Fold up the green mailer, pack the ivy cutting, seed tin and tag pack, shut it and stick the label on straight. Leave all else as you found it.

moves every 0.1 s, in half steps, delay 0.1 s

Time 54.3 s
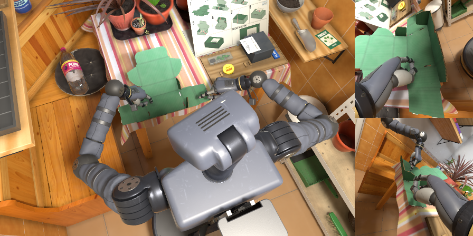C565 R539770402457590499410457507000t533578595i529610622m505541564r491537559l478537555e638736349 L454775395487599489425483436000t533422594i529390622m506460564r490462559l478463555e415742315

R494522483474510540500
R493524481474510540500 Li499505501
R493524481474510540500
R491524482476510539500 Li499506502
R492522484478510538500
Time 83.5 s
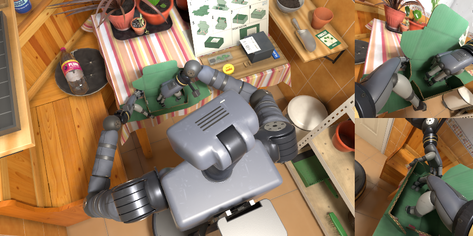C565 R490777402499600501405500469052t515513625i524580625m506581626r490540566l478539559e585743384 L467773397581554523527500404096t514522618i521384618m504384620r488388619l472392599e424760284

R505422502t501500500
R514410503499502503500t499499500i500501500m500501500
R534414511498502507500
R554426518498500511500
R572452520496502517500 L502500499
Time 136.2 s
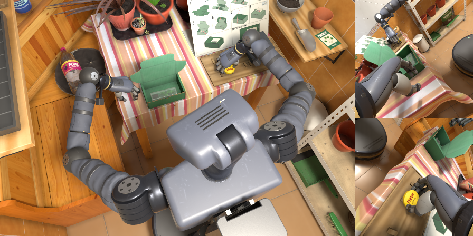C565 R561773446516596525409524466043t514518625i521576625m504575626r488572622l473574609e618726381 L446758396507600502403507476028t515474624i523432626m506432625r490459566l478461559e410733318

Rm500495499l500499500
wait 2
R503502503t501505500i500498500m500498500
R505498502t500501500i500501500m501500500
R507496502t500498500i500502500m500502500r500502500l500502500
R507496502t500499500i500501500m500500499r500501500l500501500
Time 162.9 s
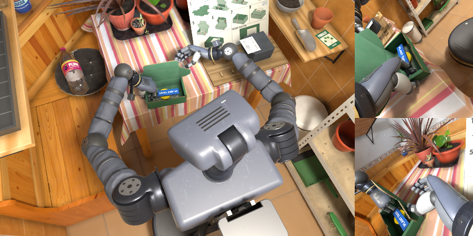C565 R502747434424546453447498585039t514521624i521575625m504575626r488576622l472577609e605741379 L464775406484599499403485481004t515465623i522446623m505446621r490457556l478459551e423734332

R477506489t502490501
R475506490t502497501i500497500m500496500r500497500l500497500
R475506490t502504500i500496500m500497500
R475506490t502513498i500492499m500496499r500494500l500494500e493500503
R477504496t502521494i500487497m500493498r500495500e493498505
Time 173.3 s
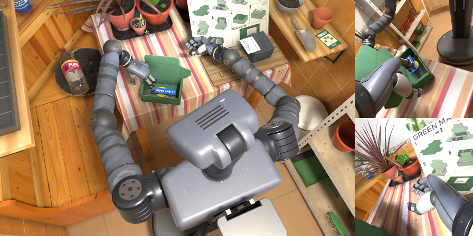C565 R511749457411545503502499600032t515523624i521570625m504571625r487571622l472573609e610742375 L459760415500600500403500524057t515488625i524416626m506415625r490460565l479461559e433718348

Lt500490500i500512500m500512500
Lt500491500i500512500m500512500
Lt500498499i500502499m500502499
Lt501487496i499507498m500507498r500499499l500499499
Lt500498499i500502500m500502500r500500501l500499500
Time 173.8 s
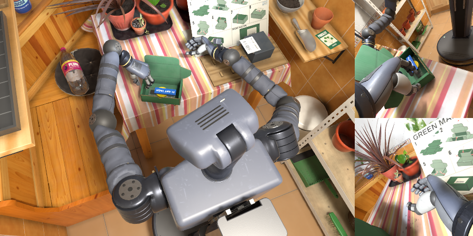C565 R511749457411545503502499600032t515523624i521570625m504571625r487571622l472573609e610742375 L459760415500600500403500524030t515475624i524431625m506429625r490460565l479461559e433718347

Lt501488497i499508499m500507499r500500499l500499499
Lt502482494i499511497m499510497r500500497l501500497
Lt500502501i500499500m500501500r500500501l500500501
L500502500t500501501i500500501m500501500r500499499l500500499
L501516502501502504500t498513504i501494502m500495502r500500502l500500502
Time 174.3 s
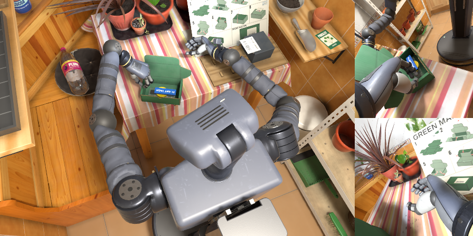C565 R511749457411545503502499600032t515523624i521570625m504571625r487571622l472573609e610742375 L459760415500600500403500524009t516462621i523438624m506438623r490460565l479461558e433718347

L501530504502502506500t499507502i501496501
L501534504500500506500i501498501m500499502
L501530504500500506500t500500501i500502501m500502501r500500501
L501524502501500504500t501493499i499503499m500502499r500499500
L500518500t500497501i500504500m500503500r500500501
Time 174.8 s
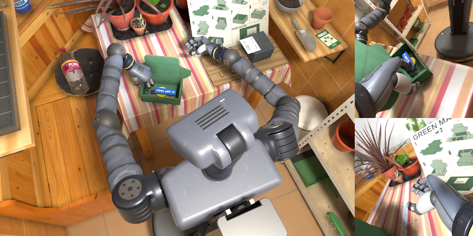C565 R511749457411545503502499600032t515523624i521570625m504571625r487571622l472573609e610742375 L459768416495600501403495524019t515470624i524436626m506436625r490460566l479461559e435719348

L497514499t500496499i500504499m500503499r500500499
L500512500t501487496i499508498m500507498r500500497l500500498
L500508500t502477491i498513496m500512495l501500497
Lt501485494i499508497m500508497r500500497
Lt501493498i499505499m500502500r500500497l501499498
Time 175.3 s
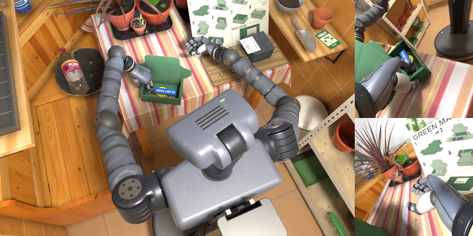C565 R511749457411545503502499600032t515523624i521570625m504571625r487571622l472573609e610742375 L459771416495600501403495524005t516462623i523442625m506443623r490460563l479461557e436720348

Lt501485494i499509497m499505498r500500497l500500498
Lt503477490i498513495m499509496r500500497l500500498
Lt503476489m499509495r500500497l500500498
Lt503475488i497514494m500510495l500499498
L499502498500496500500r500499498l500499498
L500502494500492500500t503475489l500499498
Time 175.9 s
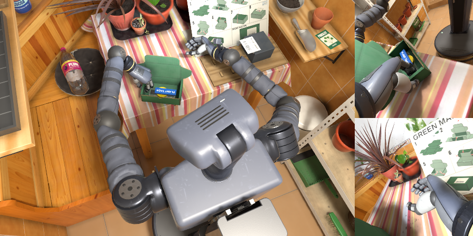C565 R511749457411545503502499600032t515523624i521570625m504571625r487571622l472573609e610742375 L459771416495600501403495524004t516462623i523442625m506444623r491460559l479460553e436720348

L498502490500488500500r499499499
L500502487500486500500
L501502487500482500500r499499499l500499499
L503502484500480500500e470520471
L502502482500478500500e469520469
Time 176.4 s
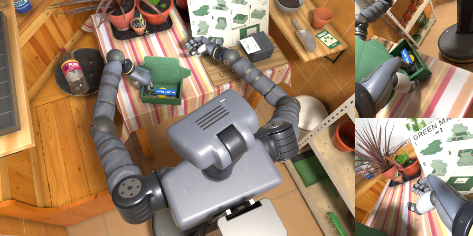C565 R511749457411545503502499600032t515523624i521570625m504571625r487571622l472573609e610742375 L459771414495600501401495512004t515462623i523442624m507443623r490458557l478459551e431725343

L502502482500476500500e472520470
L503502484500476500500
L504502483500476500500i498513495m498512494r500499499
L504502483500478500500
L505502485500478500500
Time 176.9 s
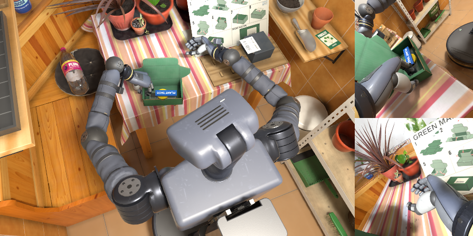C565 R511749457411545503502499600032t515523624i521570625m504571625r487571622l472573609e610742375 L460771409494600500401494491004t514462623i523443624m506443624r490458556l478458551e423730335

L505502485499478498500
L506502487499480498500
L505502490500484500500
L505502492500486500500
L504502494500490500500
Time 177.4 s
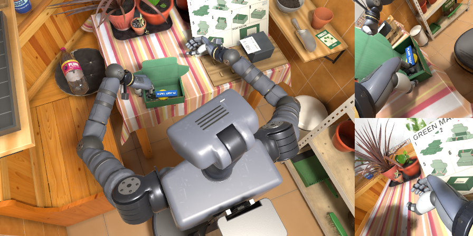C565 R511749457411545503502499600032t515523624i521570625m504571625r487571622l472573609e610742375 L461771406495600499404495473004t513462623i523444624m505443624r490457556l478458551e419734328

Lt507474488
hold
hold
L501502497498496501500
L503502497498492501500
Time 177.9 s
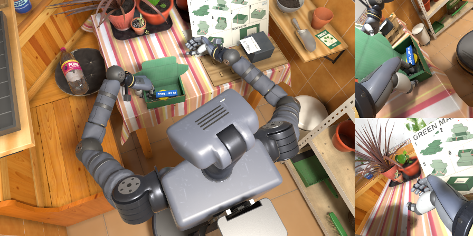C565 R511749457411545503502499600032t515523624i521570625m504571625r487571622l472573609e610742375 L462771405495600499405495468004t513462623i523444624m505443624r490457556l478458551e419735327

L504502499500492500500
L504502499500492500500
L504502499500492500500
L504502499500490500500t508474489m501513494
L505502496500490500500
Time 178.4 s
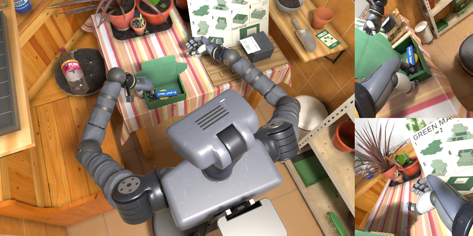C565 R511749457411545503502499600032t515523624i521570625m504571625r487571622l472573609e610742375 L463771404495600498408495461004t513462623i523444624m505443624r490457556l478458551e418736326

hold
L500506504501504502500
L495508510499514503500
L491512516499520503500
L491516516499520503500
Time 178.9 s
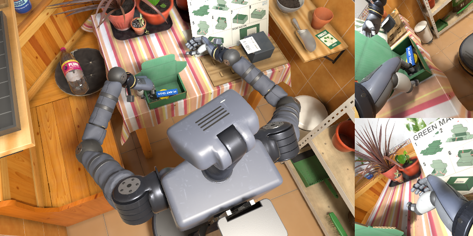C565 R511749457411545503502499600032t515523624i521570625m504571625r487571622l472573609e610742375 L463771405495600498407494464004t515462623i523443624m507443624r490457556l478458551e419735326

L493524511498512507500
L498532505495504510500
L501538504493500511500t502474488m498510495
L501546504493500511500
L501550504496500512500
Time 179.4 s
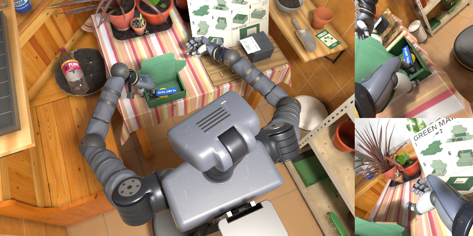C565 R512749456411545503502499600032t515523624i521570625m504571625r487571622l472573609e610742375 L463772407488599497405488471003t516463624i523445624m506445622r490457556l478458551e421733331

R500504504 L501546504495500510500
L501538502496500506500
R500502504
L498534501
hold
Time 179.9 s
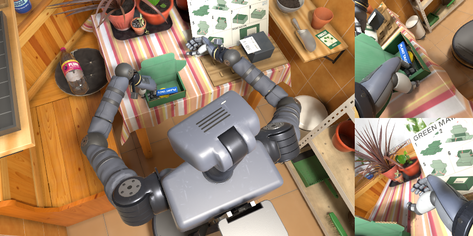C565 R512749456411545503502499600032t515523624i521570625m504571625r487571622l472573609e610742375 L463775407483598496406482471003t516465624i522447623m505447621r490457556l478458551e423733332

L498534501
hold
R497504503
R495506491498502501500
R494508479
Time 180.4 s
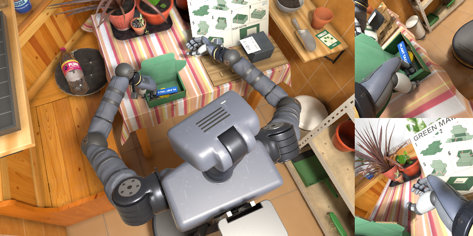C565 R512749456411545503503499600032t515524624i521570625m504571625r487571622l472573609e610742375 L463775407483598496406482471003t516466624i522447623m505448621r490457556l478458551e423733332

R494508472497502499500
R492508473497502499500
R489506481497502499500
R488504490t500499500i500501500
R491506493
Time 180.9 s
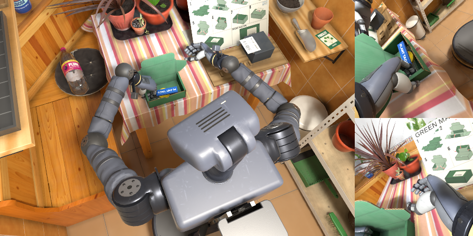C565 R510750448411545504505500600032t515523624i521570625m504571625r487571622l472573609e611746370 L463775407483598496406482471003t516466624i522447623m505448621r490457556l478458551e423733332

R495504491t500498500i500501500m500501500r500502500l500501500
R496504489i500501500
R493504488t500497500i500502500m500502500r500502500l500502500
R492504484
R492506484t501495501i500502500m500502500r500502500l500502500
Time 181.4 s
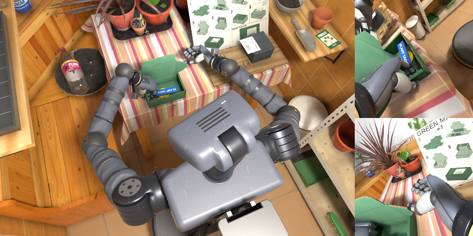C565 R509749444411545504505500600034t514523624i521572625m504572625r487573622l472575609e610748368 L463775407483598496406482471003t516466624i522447623m505448621r490457556l478458551e423733332

R490506485t502494501
R488504485t502494501i500501500
R489504487m500501500l500501500
R490504491t502496500
R492504495
